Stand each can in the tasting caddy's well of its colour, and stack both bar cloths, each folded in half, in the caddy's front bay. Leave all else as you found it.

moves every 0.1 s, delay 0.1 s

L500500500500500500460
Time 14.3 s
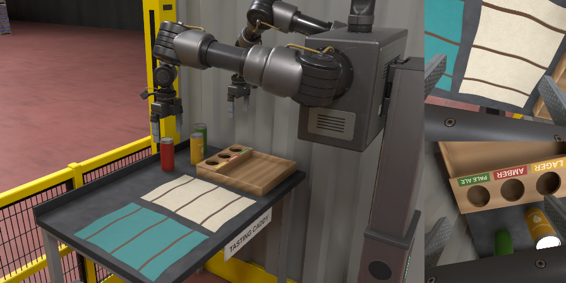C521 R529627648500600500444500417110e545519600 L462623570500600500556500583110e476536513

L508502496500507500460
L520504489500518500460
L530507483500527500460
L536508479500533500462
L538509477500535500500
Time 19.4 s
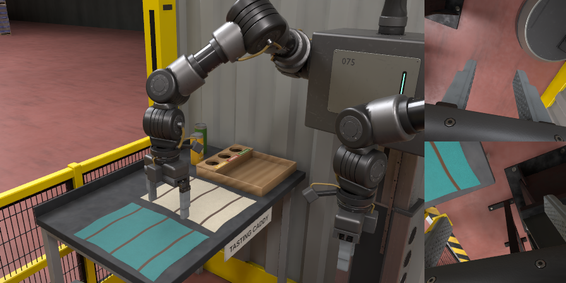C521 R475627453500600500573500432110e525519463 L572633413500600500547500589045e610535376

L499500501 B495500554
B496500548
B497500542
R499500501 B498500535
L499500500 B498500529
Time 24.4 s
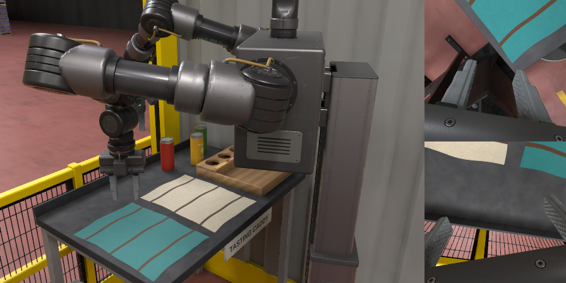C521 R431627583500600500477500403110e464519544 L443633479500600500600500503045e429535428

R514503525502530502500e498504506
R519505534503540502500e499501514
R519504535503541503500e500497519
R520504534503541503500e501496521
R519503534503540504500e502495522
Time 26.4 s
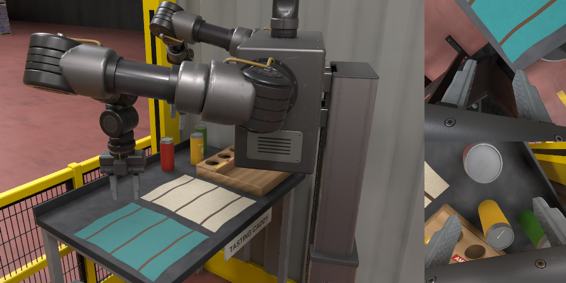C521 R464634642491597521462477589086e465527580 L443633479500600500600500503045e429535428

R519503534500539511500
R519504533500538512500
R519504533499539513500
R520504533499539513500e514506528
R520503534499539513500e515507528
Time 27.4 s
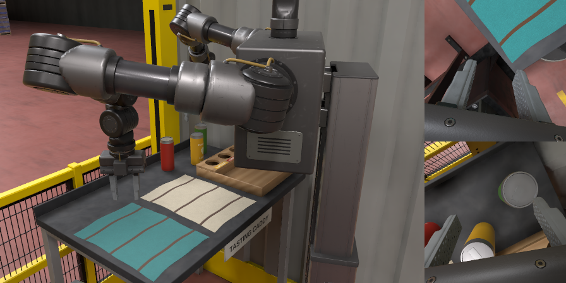C521 R482638675486593533582493556086e480531608 L443633479500600500600500503045e429535428

hold
R500499501500502501500
hold
hold
hold
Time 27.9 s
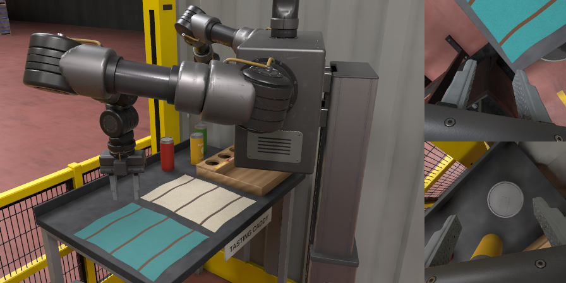C521 R485638680485593535592501539086e483531612 L443633479500600500600500503045e429535428

R502513512
R503527521e504535512
R503543520e501554510
R501550512e496562501 Le500499500
R500546504e496557496
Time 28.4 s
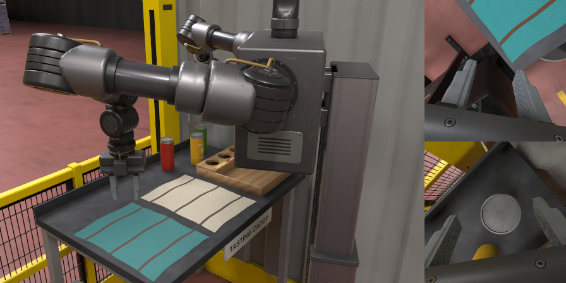C521 R485647685485593535592500539086e484543615 L443633479500600500600500503045e429535428

R500535500e498544495
R500519498e499525496
Re499509497
hold
R500500500500500500460
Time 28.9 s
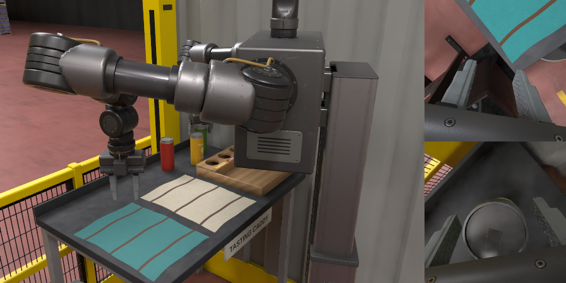C521 R485662686485593535592500539086e483561614 L443633479500600500600500503045e429534428

R500500500500500500460
R500500500500500500460
R501500500500500500460
R500500500500500500460
R500500500500500500460
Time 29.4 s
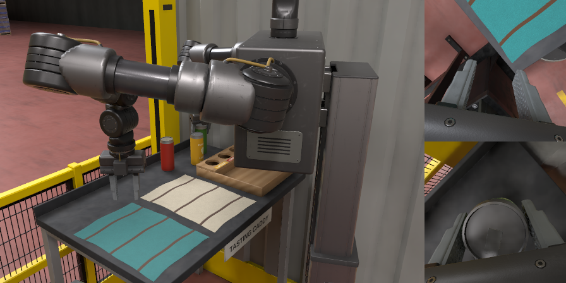C521 R486662686485593535592500539055e483561614 L443633479500600500600500503045e429534428

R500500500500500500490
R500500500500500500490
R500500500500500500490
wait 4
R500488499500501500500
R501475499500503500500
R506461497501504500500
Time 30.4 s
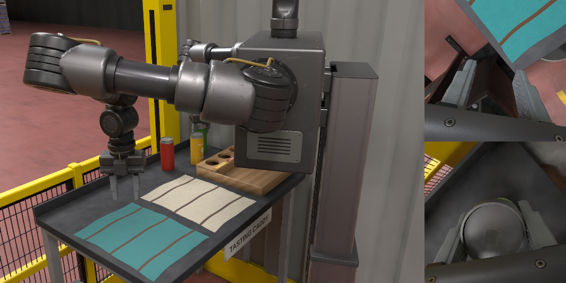C521 R486660686485593535592501539054e483560614 L443633479500600500600500503045e429534428

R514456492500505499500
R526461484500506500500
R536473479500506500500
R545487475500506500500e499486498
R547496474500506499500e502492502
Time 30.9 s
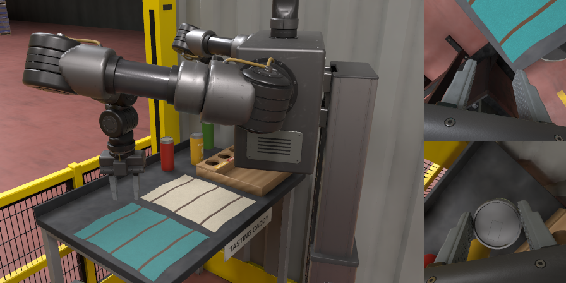C521 R496643680488592536595500530044e479546611 L443633479500600500600500503045e429534428

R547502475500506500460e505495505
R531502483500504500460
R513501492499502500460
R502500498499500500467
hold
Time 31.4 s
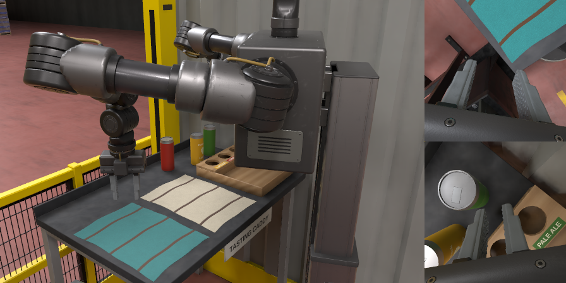C521 R511643672490592537597501524011e481543612 L443633479500600500600500503045e429534428

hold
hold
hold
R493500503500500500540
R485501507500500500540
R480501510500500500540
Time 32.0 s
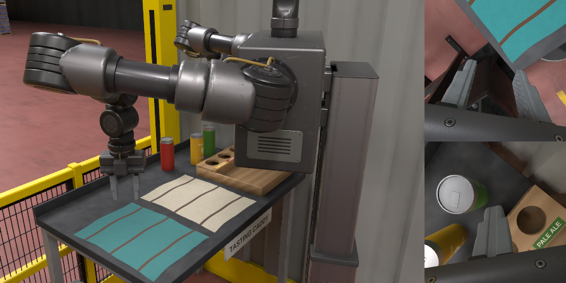C521 R511643673490593537597501524000e481543612 L443633479500600500600500503045e429534428

R480501511500500500540
R480501511500500500540
R480501510500500500540
R481501510500500500529
R482503509
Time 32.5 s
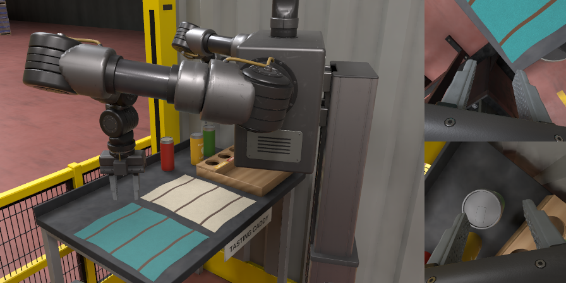C521 R501644678490593536597501524071e479544610 L443633479500600500600500503045e429534428

R488513506
R495524502
R500532500
R500535500
R500530500
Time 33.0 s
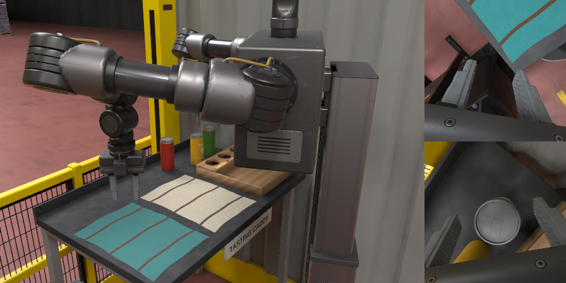C521 R496652680491593536597501524086e479551610 L443633479500600500600500503045e429534428

R501524499
R500513499
hold
hold
R501499500501500500460
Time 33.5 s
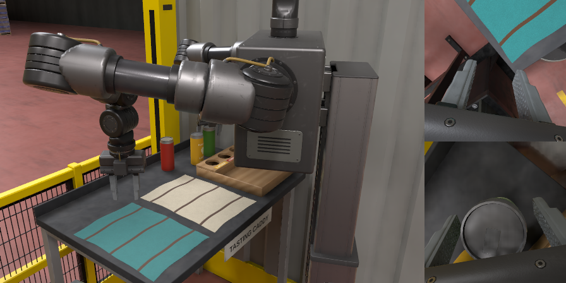C521 R496662680490593536597501524086e480559611 L443633479500600500600500503045e429534428

R501499500501500500460
R500500500500500500460
R500500500500500500460
R500500500500500500460
R501500500500500500460
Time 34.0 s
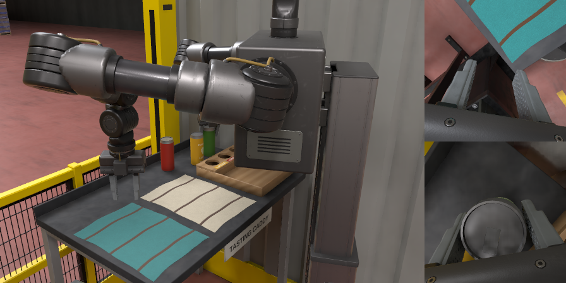C521 R496662680490592537597501524054e480559611 L443633479500600500600500503045e429534428

R500500500500500500490
R500500500500500500490
R500500500500500500490
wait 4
R501490500500501500500
R501479500500502500500
R501466500500503500500e496470498
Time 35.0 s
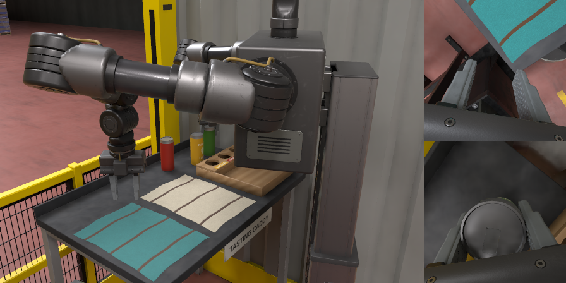C521 R496660680491592537597501523054e480559611 L443633479500600500600500503045e429534428

R502459498500504500500e496465497
R506460496500504500500e497468497
R510469495500503500500e498475496
R509483497500502500500e500487499
R504492499e501493501
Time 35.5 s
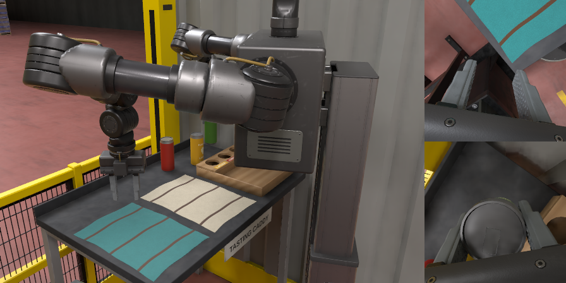C521 R499644679493593537598501518054e478545609 L443633479500600500600500503045e429534428

hold
hold
hold
hold
hold
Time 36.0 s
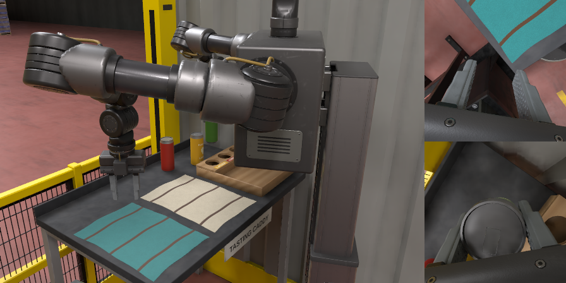C521 R499644679493593537598501517054e478543609 L443633479500600500600500503045e429534428

R501498499
hold
hold
R500498499
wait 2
R510498495
R522499491
R534499486
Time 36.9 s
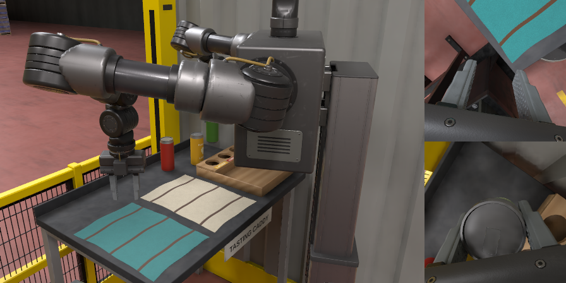C521 R501643678493593537598501517054e478543609 L443633479500600500600500503045e429534428

R539499484
R541499483
R541500483
R536503485
R530506488
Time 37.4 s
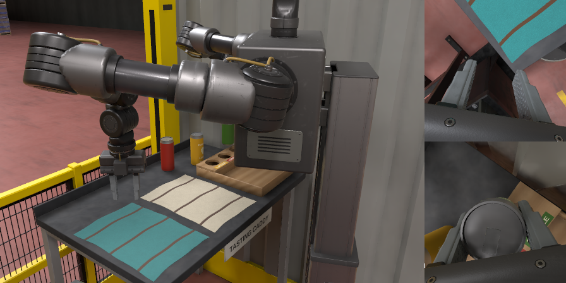C521 R520644671493593537598501517054e483544614 L443633479500600500600500503045e429534428

R519510492
R510514495e506510507
R503516498e503512503
R501517499e501514502
R501519499e500517501
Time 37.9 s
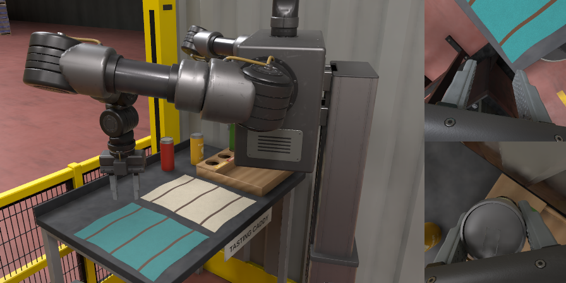C521 R527650668493593537598501517054e487548619 L443633479500600500600500503045e429534428

R500519500e500515501
R500519499
R500516499
R500511499
hold
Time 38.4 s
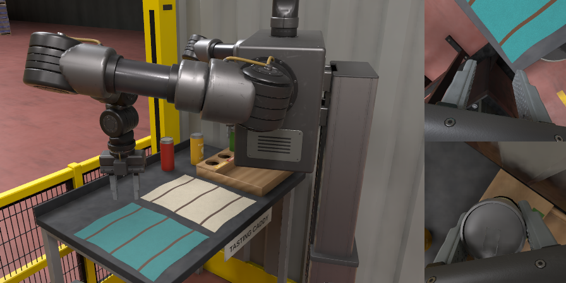C521 R527660668493593537598501517054e487556619 L443633479500600500600500503045e429534428

R500500499
hold
hold
R500501500500500500518
hold
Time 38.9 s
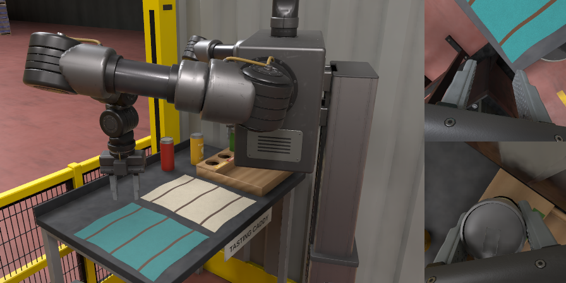C521 R527660668493592537598501517054e487557619 L443633479500600500600500503045e429534428

hold
hold
hold
hold
R500491499
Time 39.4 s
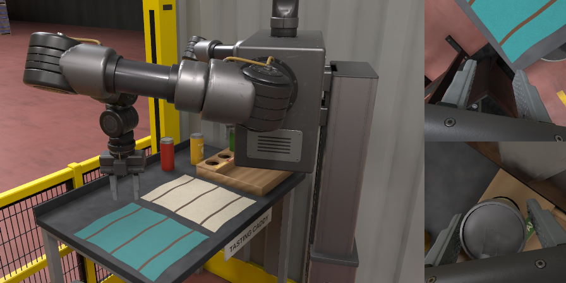C521 R527660668493592537598501517072e487558619 L443633479500600500600500503045e429534428

R500477499
R498461499
R494451498
R482454493500498500500
R465469486500493500500
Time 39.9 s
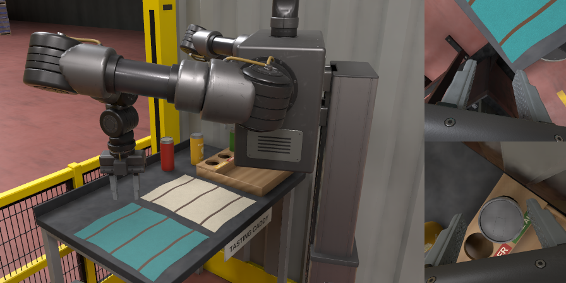C521 R525645667493592538598501517072e486547618 L443633479500600500600500503045e429534428

R449485480499489500514
R442495478500488500500e472490463
R442498478500488500500
R442499478500488500500
R443498478500488500500
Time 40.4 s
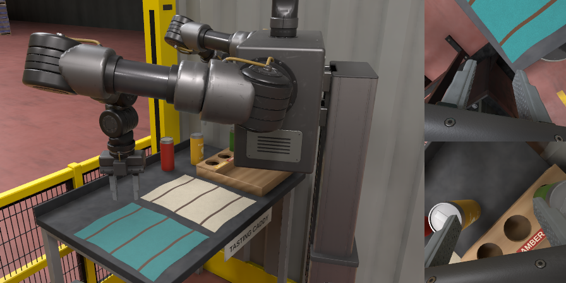C521 R501639658486592536594501535086e474538602 L443633479500600500600500503045e429534428

R442499477501487500500
R442499477501487501500
R442499478501488501500
R443498479501488501500e488496464
R444498478502488501500e490497466
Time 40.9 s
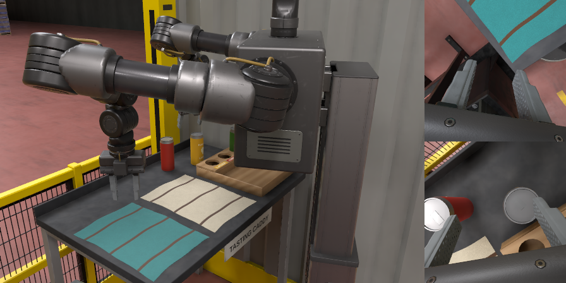C521 R473639647479592533585501553086e464538582 L443633479500600500600500503045e429534428

R449498480502489501500
R457499482501491500500
R470499488501494500500
R485500495
R496500499
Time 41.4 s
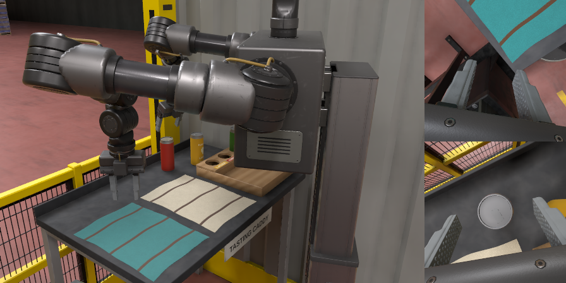C521 R452638638474591532576499565086e461537568 L443633479500600500600500503045e429534428

hold
hold
hold
hold
R500500501
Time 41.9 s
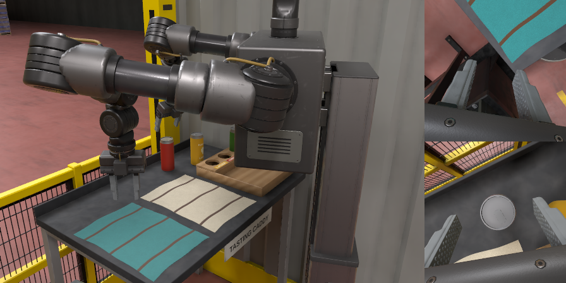C521 R452638638473591532576500565086e460537568 L443633479500600500600500503045e429534428

hold
hold
hold
hold
R498515502
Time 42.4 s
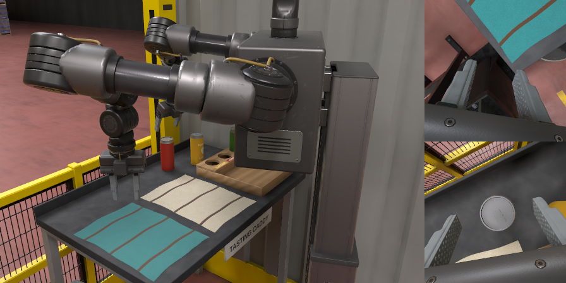C521 R452638639473591532576500565086e460537568 L443633479500600500600500503045e429534428

R495532503
R496546504
R496549503
R499543502
R500533499e501533498
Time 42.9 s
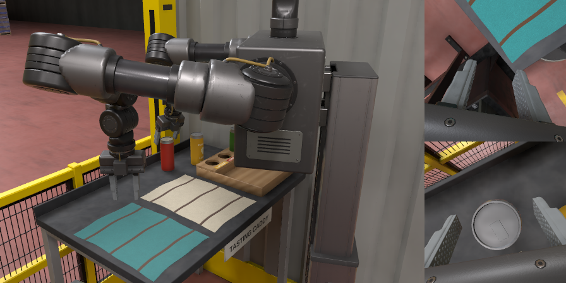C521 R450655640473591531576500565086e460550570 L443633479500600500600500503045e429534428

R500517499e501522497
R500507499e500511496
R500500500e500502499
R500500499500499500460e500501499
R500500500500499500460
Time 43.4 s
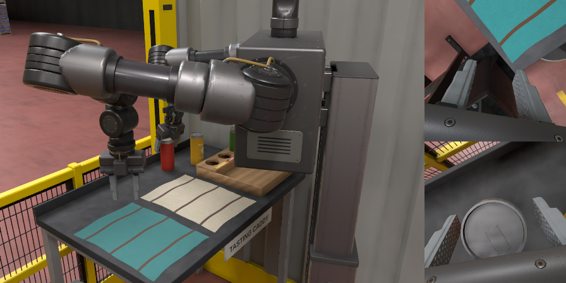C521 R450662640473591532576500565086e460559570 L443633479500600500600500503045e429534428

R500500500500500500460
R501500500500500500460
R500500500500500500460
R500500500500500500490
R500500500500500500490
R500500500500500500490
hold
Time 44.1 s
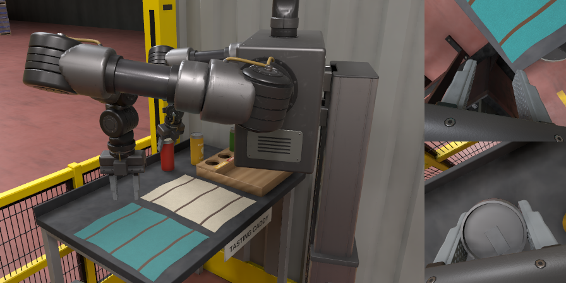C521 R450662640473591531575500566054e460559570 L443633479500600500600500503045e429534428

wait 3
R501487500500503500500
R502473499500506500500
R508458497500508500500
R518455492499510500500
R532462486500511500500
R544476481500511500500
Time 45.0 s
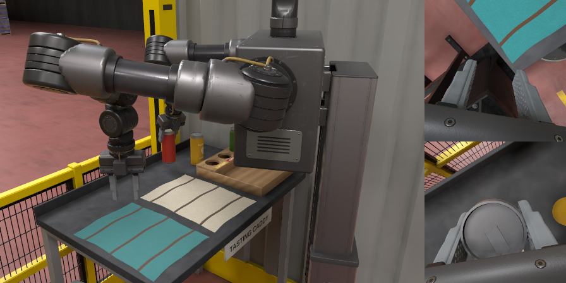C521 R453650639476591533581500558054e459549566 L443633479500600500600500503045e429534428

R552490479500511499500e499489490
R554496481500511499500
R555499485500512500500
R555499491500511500500
R550499503500511500500
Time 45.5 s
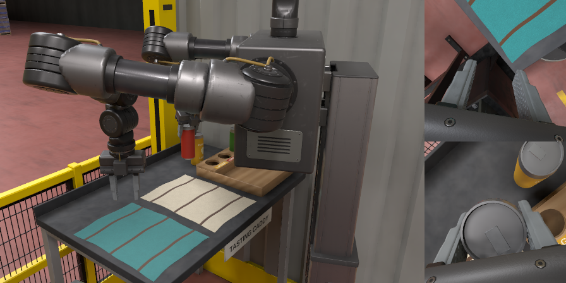C521 R477643630483591537591500542054e459544562 L443633479500600500600500503045e429534428

R541500512500509500500
R524500512500506500500
hold
hold
R500498498
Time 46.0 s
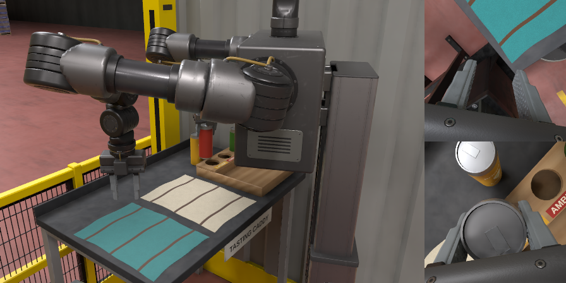C521 R493644634487591539595500530054e460546572 L443633480500600500600500503045e429534428

hold
R506499504
R516500513e507499525
R527501523e514498544
R535501529e520499556
